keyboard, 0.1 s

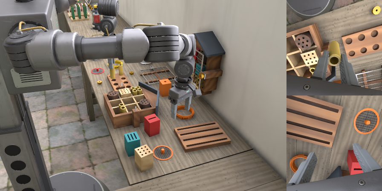R 153 638 875, 0 100 0, -73 0 -68, 74. L -161 586 1205, 0 100 0, 18 0 98, 23. Base. Camera 1585, 0 54 84, 100 0 0

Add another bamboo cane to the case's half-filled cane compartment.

L> d4 s23 q3 x22
